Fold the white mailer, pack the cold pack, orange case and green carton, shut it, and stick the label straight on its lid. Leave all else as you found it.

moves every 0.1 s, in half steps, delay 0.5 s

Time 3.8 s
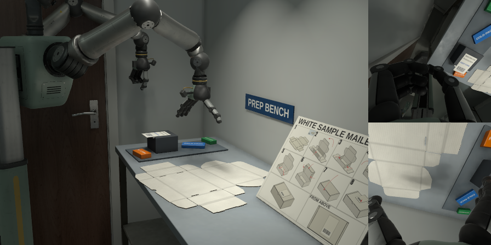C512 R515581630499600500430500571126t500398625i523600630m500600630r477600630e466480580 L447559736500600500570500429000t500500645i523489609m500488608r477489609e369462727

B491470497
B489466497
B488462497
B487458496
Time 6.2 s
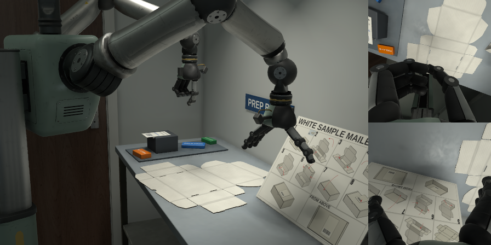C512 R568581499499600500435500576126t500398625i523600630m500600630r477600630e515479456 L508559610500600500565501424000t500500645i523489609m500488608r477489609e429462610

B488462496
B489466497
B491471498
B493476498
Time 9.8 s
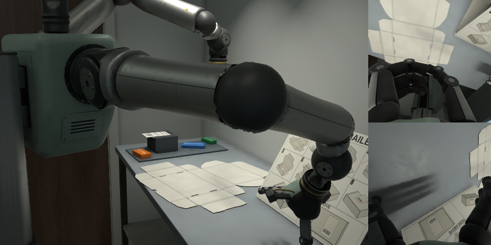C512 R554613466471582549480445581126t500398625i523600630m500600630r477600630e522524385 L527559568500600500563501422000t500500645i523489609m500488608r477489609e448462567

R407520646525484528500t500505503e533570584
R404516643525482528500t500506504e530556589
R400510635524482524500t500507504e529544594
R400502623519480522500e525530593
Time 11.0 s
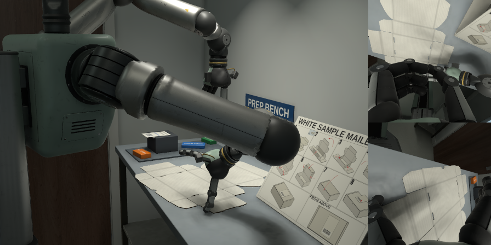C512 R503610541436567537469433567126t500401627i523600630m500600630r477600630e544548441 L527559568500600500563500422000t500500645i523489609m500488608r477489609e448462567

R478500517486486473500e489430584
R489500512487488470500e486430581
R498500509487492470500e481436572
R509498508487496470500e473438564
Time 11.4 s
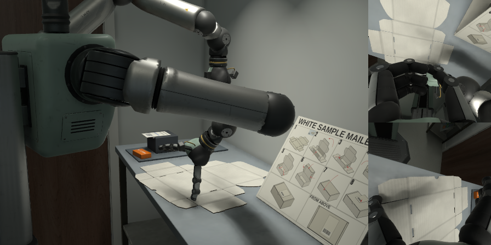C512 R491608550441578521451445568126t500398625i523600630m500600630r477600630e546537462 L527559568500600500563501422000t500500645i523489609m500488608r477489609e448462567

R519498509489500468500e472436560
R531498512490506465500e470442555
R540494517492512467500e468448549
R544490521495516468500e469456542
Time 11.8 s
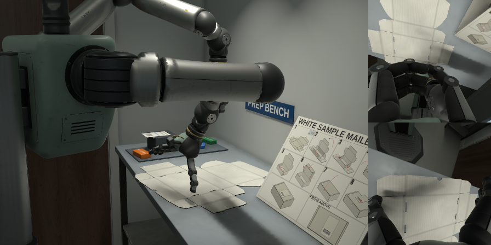C512 R489609553457590508436464568126t500398625i523600630m500600630r477600630e543522479 L526559568499600500563501422000t500500645i523489609m500488608r477489609e448463567

R544486523499518469500e471462536
R542486523500518471500e474470531
R537484520502516477500e476474526
R530484516503514480500
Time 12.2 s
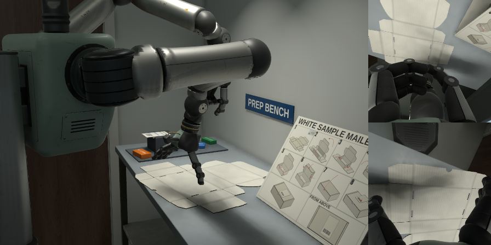C512 R497609555480598501432485572126t500398625i523600630m500600630r477600630e537509490 L526559568500600500563500422000t500500645i523489609m500488608r477489609e448462567

R520486513502510485500
R512494507502506491500
R507496502501504496500
hold
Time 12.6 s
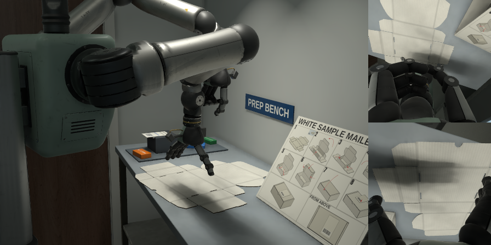C512 R508605561503600502442500581126t500398625i523600630m500600630r477600630e531502497 L526559568500600500563500422000t500500645i523489609m500488608r477489609e448462567

hold
hold
hold
hold
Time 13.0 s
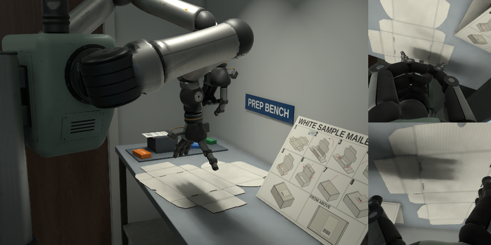C512 R511604562509600502446503584126t500398625i523600630m500600630r477600630e529500499 L526559568500600500563500422000t500500645i523489609m500488608r477489609e448462567

R495498497
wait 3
L489508532494462502500e507530546
L480518566489426505500e504554584
L475524584485412506500
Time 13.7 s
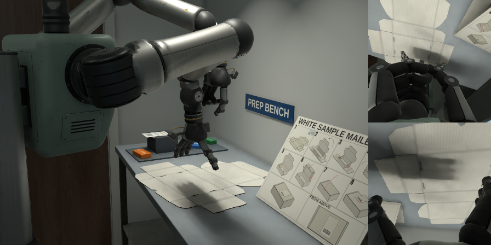C512 R510604562509600502446503584126t500398625i523600630m500600630r477600630e529500499 L526559568500600500563500422000t500500645i523489609m500488608r477489609e448462567

L475524584485410506500
L474524581485410506500
L471528577485412506500
L466536575485412506500
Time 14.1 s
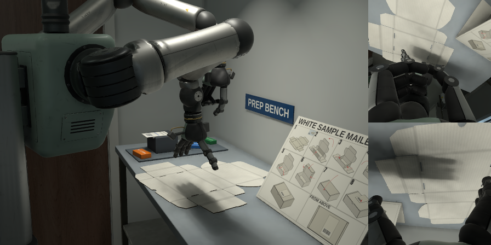C512 R510604562509600503446502584126t500398625i523600630m500600630r477600630e529500499 L525561574498600496581499442000t500500645i523489609m500489608r477489609e448467576

L461546574486410508500
L457552575486410508500
L457554575485412506500
L456556571485412506500
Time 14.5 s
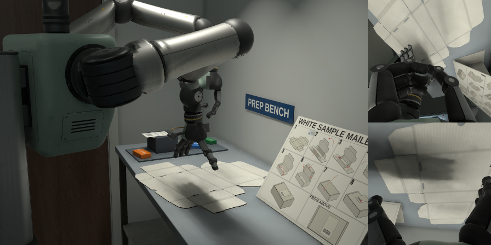C512 R510604562509600502446503584126t500398625i523600630m500600630r477600630e529500499 L520567592501599484600500505000t500500645i523489609m500489608r477489609e443477593

L455558565485410506500
L457562560487412506500
L459566558488412508500e438560539
L459568554486412508500e446554528
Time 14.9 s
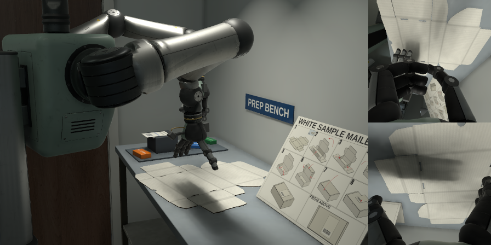C512 R510604562509600502446503584126t500398625i523600630m500600630r477600630e529500499 L511578609509597476575509565000t500500645i523489609m500489608r477489609e431490610

L461568551485410506500
L462568549487410506500
L463564546487416506500
L477540528492448502500
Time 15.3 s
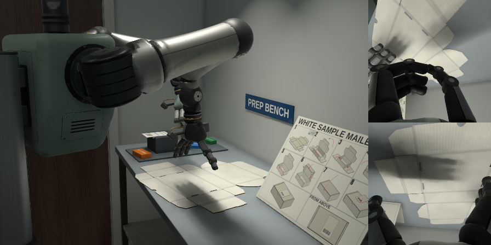C512 R510604562509600502446503584126t500398625i523600630m500600630r477600630e529500499 L502592623521595476518521596000t500500645i523489609m500489608r477489609e416504621

L492510509498482501500
hold
hold
hold
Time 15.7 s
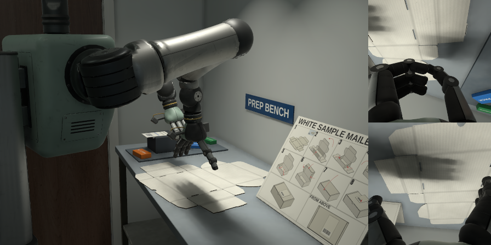C512 R510604562509600502446503584126t500398625i523600630m500600630r477600630e529500499 L494607635530594483455530584000t500500645i523489609m500489608r477489609e404516626

L499498496
L498498494
L500496492
hold
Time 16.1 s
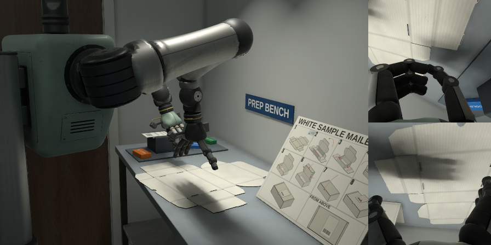C512 R510604562509600502446503584126t500398625i523600630m500600630r477600630e529500499 L493609636531594484448530580000t500500645i523489609m500489608r477489609e402517626

hold
hold
hold
R499542502
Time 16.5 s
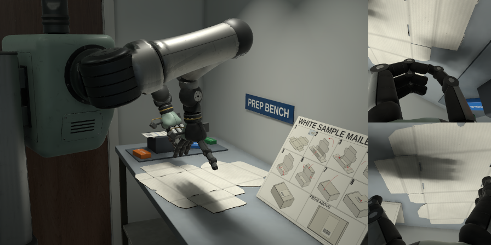C512 R510604563509600502446503584126t500398625i523600630m500600630r477600630e529500499 L493609635531594484448531580000t500500645i523489609m500489608r477489609e402517626

R500586508
R498606509e490568530
R499598511e486564529
R499570504e487550520
R499542498e493530510
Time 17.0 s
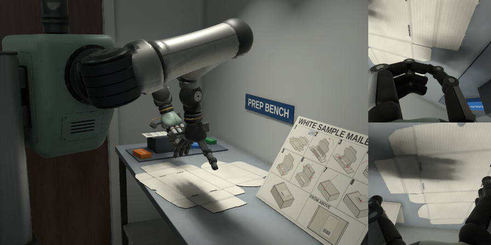C512 R510607563509600503446503584126t500398625i523600630m500600630r477600630e529502500 L493609635531594484448530580000t500500645i523489609m500489608r477489609e402517626

R499524496
R500524494i500502499m500502499 L501498496
R505522488m500502498 L509516495
R508518483m500501499 L517528495
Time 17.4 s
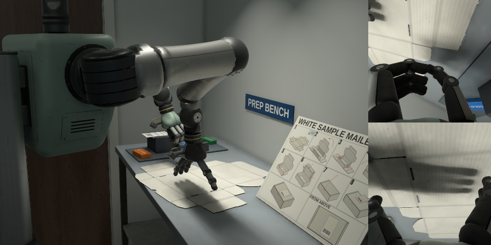C512 R510626565508600502446503584126t500398625i523600630m500600630r477600630e527515505 L493609635531594484448531580000t500500645i523489609m500489608r477489609e402517626

R510516476i500498502r500502499 L521534494
R513516473i500496503r500502499 L521530492499500498500
R510518476i500495504m500499501 L512528492
R506522484i500494505m500498502 L502526501
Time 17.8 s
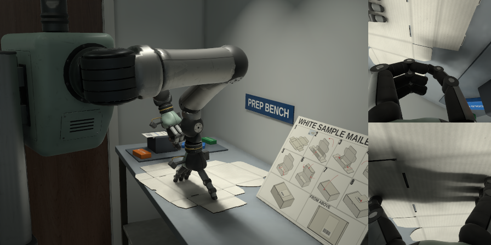C512 R511630565507600505446499584126t500398625i523604627m500603628r477601630e528517503 L493609635531594484448530580000t500500645i523489609m500489608r477489609e403518626

R502526491i500493505r500499501 L497526505
R500528492i500492506m500496503r500498501 L495526506
R500528492i500491506 L497518503
Ri500491506m500496503
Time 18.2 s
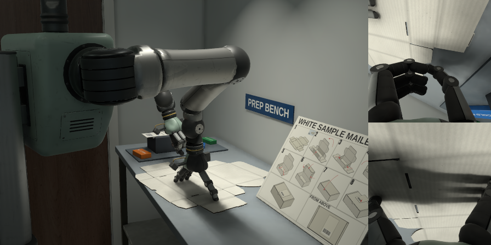C512 R512630563507600505446500584126t500397625i523606625m500604627r477604628e530517502 L497616634531594484448531580000t500500645i523489609m500489608r477489609e408522625

Ri500491506 L502498501
Rm500497502
Ri500491506 L502500499
Rm500497502 L500508506501500502500
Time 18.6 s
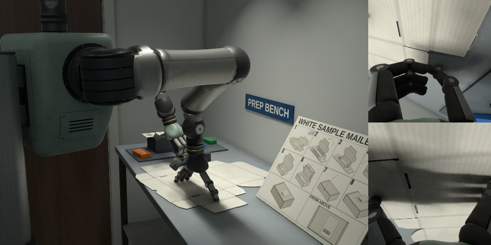C512 R512630564507600505446499584126t500397624i523605626m500604627r477603628e529517502 L497622635531594484449531580000t500500645i523489609m500489608r477489609e409524625

Rt500502502i500491506 L498516513
Ri500490506 L498514509
Rt500503502 L501508502500502500500
Ri500490507r500501499 L501504498
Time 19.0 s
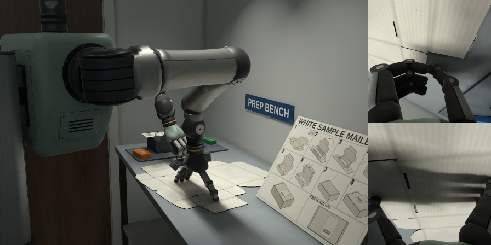C512 R511630564506600506446499584126t500396624i523604627m500602628r477602629e530517502 L497622635532593484449531580000t500500645i523489609m500489608r477489609e409525625

Rt500504503 L501506498
Lt500501501
Rt500504503
Ri500489507 L501502498t500502502
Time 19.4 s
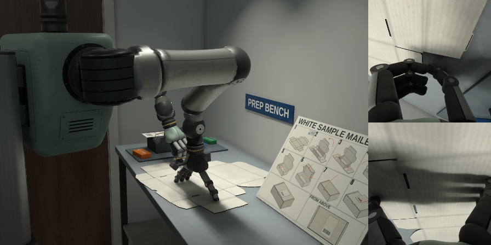C512 R511630564506600506446498584126t500396624i523603628m500602629r477601629e530517502 L496625637531594484449531580000t500500644i523489609m500489608r477489609e410526624

Rt500505503 Lt500503502
hold
Rm500498501r500502498 Lt500504503
Rt500505503i500488507
L507504488
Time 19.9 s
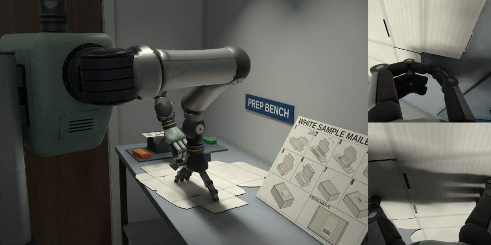C512 R511630564506600506446499584126t500397624i523604627m500602629r477601629e530517502 L496625637531594484449531580000t500498644i523489609m500489608r477489609e410526624

L513504480
Rt500505504i500488508r500503498 L513504480t500504502
Rm500499501 L509504487t500505502
Ri500487508r500501499 L504504493
Rr500498501
hold
Lt500504502
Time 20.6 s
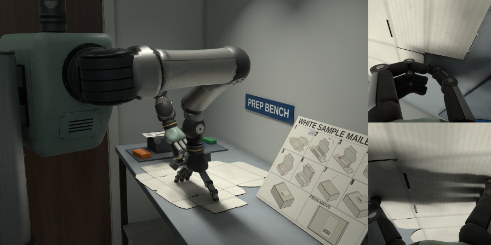C512 R511630564506600506446499584126t500397624i523603628m500602629r477602628e530517502 L498625635531594484449531580000t500499645i523489609m500489608r477489609e411526624

Rt500506504
Ri500486509
Rr500502499
Rm500497502 L503506495
Ri500485509r500501499 L504506493
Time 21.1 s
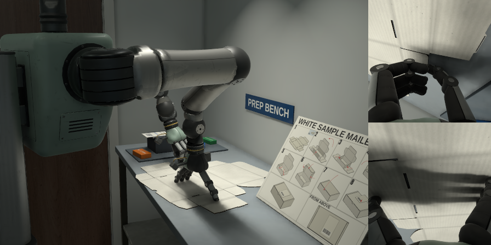C512 R511630564506600505446499584126t500397624i523603627m500603628r477603628e530517502 L498624634531594484449531580000t500500645i523489609m500489608r477489609e411526624

Rr500499500
Rt500506505
Ri500485509
L503506495t500503502
Rt500507505i500485509
Rm500499501r500502498
Rr500503498 L502506493
L504506491
L505506490
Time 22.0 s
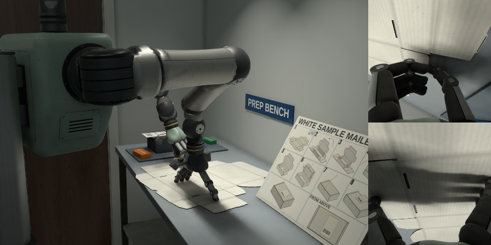C512 R511630564506600506446499584126t500397624i523603628m500602629r477601630e530517502 L498624634531594484449531580000t500501645i523489609m500489608r477489609e411526624

Rt500508505r500499500 Lt500502501
Rt500508506r500499501 L505508490t500501501
Ri500484510
Lt500500501
hold
Lt500499500
hold
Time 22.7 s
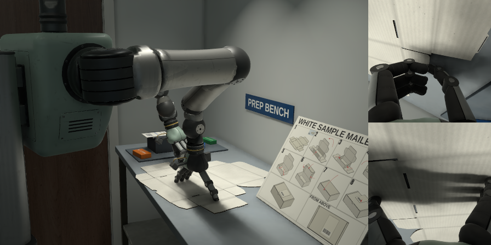C512 R511630564506600506446499584126t500397624i523603628m500603628r477603628e530517502 L499624633531594484449530580000t500502646i523489609m500489608r477489609e411526624

L505506490t500499500
Ri500483510 L505504490t500498500
L505496490
L505486490
Rt500509506 L507474490t500496498
L509464487t500495498
Rt500509507m500497502 L511460482t500494497
L514460477t500493497
Ri500482511 L520462469t500492496
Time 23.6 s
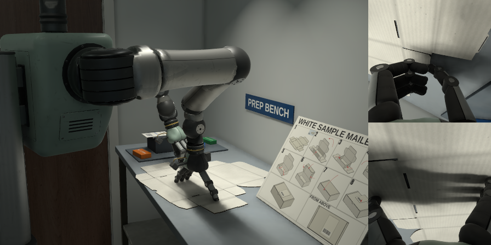C512 R511630564506600505446499584126t500397624i523603628m500603628r477603628e530517502 L499623633531594484449530580000t500504647i523489609m500489608r477489609e411525624

L524466462t500491496
L530476454t500491495
Rm500499501 L530484454t500493496
L532494451
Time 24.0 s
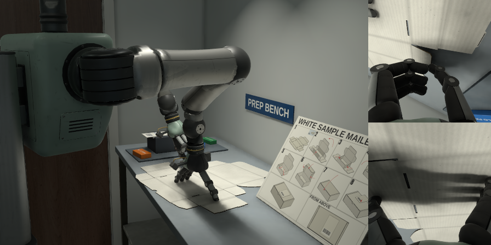C512 R511630564506600506446499584126t500397624i523603628m500602629r477603628e530517502 L500614631531594484449530580000t500504648i523489609m500489608r477489609e410522624

Rt500510507 L532502451t500499499e529496494
L530510454e531500491
L528516459t500501501e529512492
L523528464t500502501
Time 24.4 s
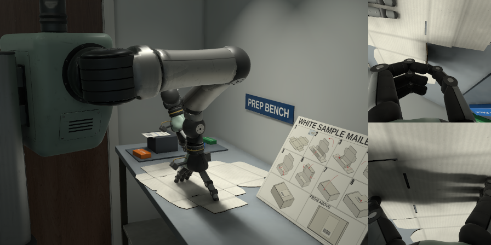C512 R511630564506600506446499584126t500397624i523603628m500602629r477603628e530517502 L506609622531594484449531580000t500496643i523489609m500489608r477489609e413520624

L521536471t500502502
Rt500510508i500481511 L514544477t500503502
L509542487t500503502
L505536494t500503501
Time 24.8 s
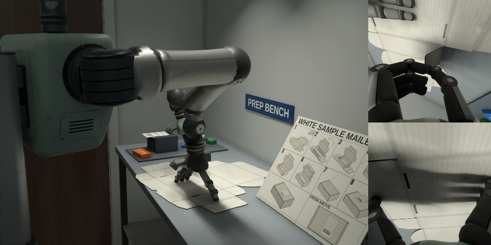C512 R511630564506600505446499584126t500397624i523603628m500603628r477603628e530517502 L511611613531594484449531581000t500496643i523489609m500489608r477489609e418520622

L502524499t500503501
Lt500503501
L499498502
Rt500511508 L492468515t500504502
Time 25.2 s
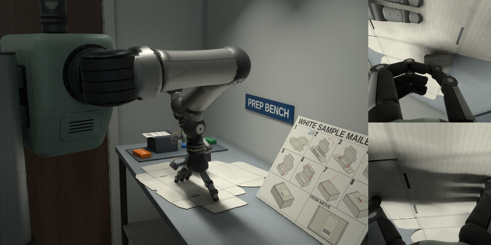C512 R511630564506600505446499584126t500397624i523603628m500603628r477603628e530517502 L514620609531594484449531580000t500498644i523489609m500489608r477489609e422525620

L482438530
L467428545t500502501
Ri500481512m500497502 L452440551499500502500t500499500e456460515
L434472532497502505500
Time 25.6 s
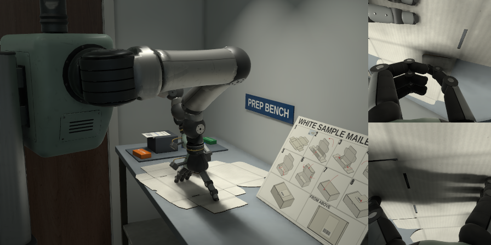C512 R511630564506600506446499584126t500397624i523603628m500603628r477603628e530517502 L514622609531594484449531580000t500499644i523489609m500489608r477489609e423527620

Ri500480512 L417504508496502507500
L407524490496502507500
Rt500511509 L406528484496502507500
L407532481494504508500
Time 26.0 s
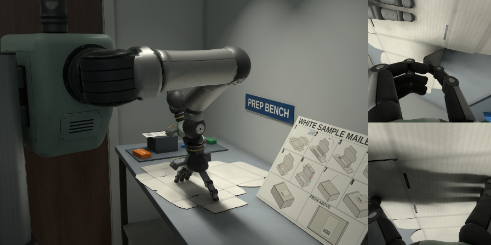C512 R511630564506600506446499584126t500397624i523603628m500602629r477603628e530517502 L505608619530594483449531580000t500501646i523489609m500489608r477489609e414519623

Rt500512509m500499501 L410530483494504508500
L408530483494502508500e436502502
L410530483496502507500
L411530482496504509500
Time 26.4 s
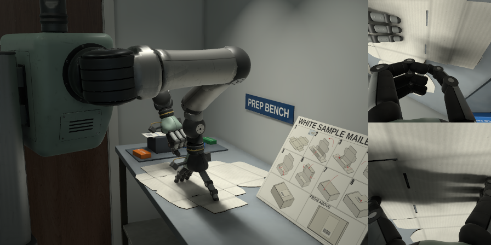C512 R511630564506600506446499584126t500397624i523603628m500602629r477603628e530517502 L487612617526595480449531580000t500500645i523489609m500489608r477489609e399520627

L418530484496504507500
L450528487497502505500
Rt500513509 L485524490
Ri500480512 L511514482
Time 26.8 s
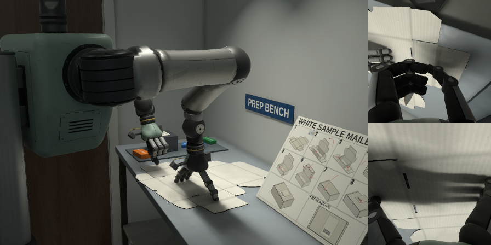C512 R511630564506600506446499584126t500397624i523603628m500602628r477603628e530517502 L464619613520595476449531580000t500500645i523489609m500489608r477489609e384521627

L517506474
L514502477
L509500487t500502501
L507502490498500501500
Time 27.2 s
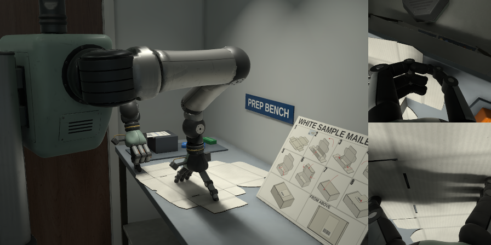C512 R511630564506600506446499584126t500397624i523603628m500602628r477603628e530517502 L455625610517595474449530580000t500499645i523489609m500489608r477489609e377523626

Rt500513509
hold
hold
Ri500479513 L506496492t500498499
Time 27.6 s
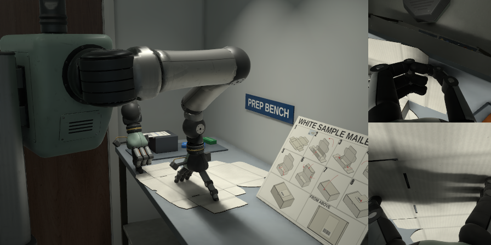C512 R511630564506600505446499584126t500397624i523603628m500603628r477603628e530517502 L457624607517595475449530580000t500501645i523489609m500489608r477489609e379524627

Rt500513510 L506484492t500497499
Rm500498502 L507474490
L509466489t500494498
L512460484t500493497
L515458479t500492497
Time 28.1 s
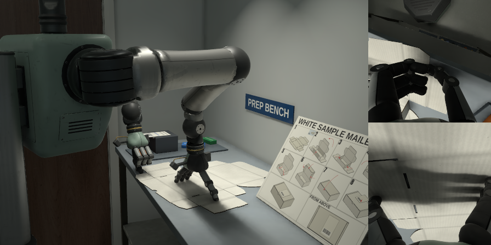C512 R511630564506600505446499584126t500397624i523603628m500603628r477603628e530517502 L457624607516595474449530580000t500503646i523489609m500489608r477489609e379524627

Ri500478513 L519462472t500491496
L525468464t500490496e520484503
L530474454t500490495
L533486449
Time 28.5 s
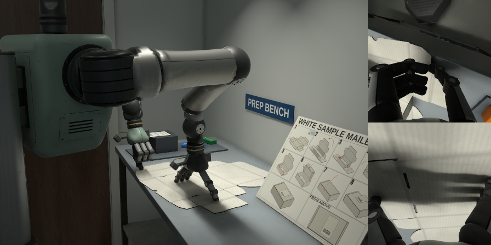C512 R511630564506600505446499584126t500397624i523603628m500603628r477603628e530517502 L459616605516595474449530580000t500505647i523489609m500489608r477489609e379522627

L533496449
Rt500514510 L530502454
L529510456
L528520459t500501501
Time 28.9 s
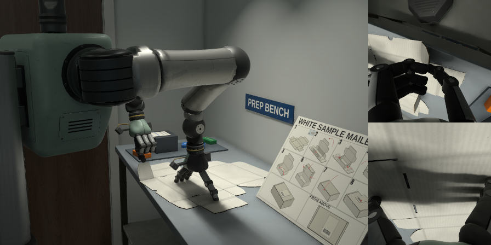C512 R511630564506600506446499584126t500397624i523603628m500602629r477603628e530517502 L462609599516595474449530580000t500497643i523489609m500489608r477489609e382518627

Rm500497501 L525530464t500502502
Ri500478513 L521538471t500503502
L515542479t500504503e530518497
L511542486t500505503e522512498
